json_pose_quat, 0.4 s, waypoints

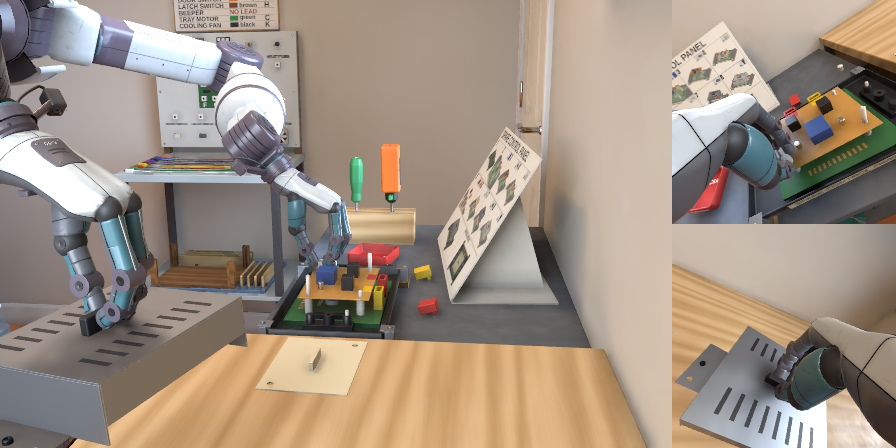R 580 -578 203, 7 -1 -100, 94 -34 7, 4, tips 21 48 153, 33 72 154, 8 73 154. L 654 110 39, 6 -4 -100, -100 -1 -6, 5, tips 22 -45 153, 34 -73 155, 9 -69 154. Base. Camera 910 -1203 448, -16 95 -25, 99 16 -2
{"right": {"position": [0.580, -0.578, 0.203], "rotation": [0.022, 0.819, 0.573, 0.025], "gripper": 0.004, "thumb": [0.021, 0.048, 0.153], "index": [0.033, 0.072, 0.154], "middle": [0.008, 0.073, 0.154]}, "left": {"position": [0.654, 0.110, 0.039], "rotation": [0.007, -0.709, 0.704, -0.036], "gripper": 0.005, "thumb": [0.022, -0.045, 0.153], "index": [0.034, -0.073, 0.155], "middle": [0.009, -0.069, 0.154]}, "base": [0.000, 0.000, 0.000]}

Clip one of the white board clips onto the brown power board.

{"right": {"gripper": 0.000, "thumb": [0.025, 0.077, 0.141], "index": [0.030, 0.055, 0.147], "middle": [0.008, 0.061, 0.149]}, "left": {"position": [0.653, 0.110, 0.039], "gripper": 0.009, "thumb": [0.022, -0.044, 0.153], "index": [0.033, -0.075, 0.155], "middle": [0.009, -0.071, 0.154]}}
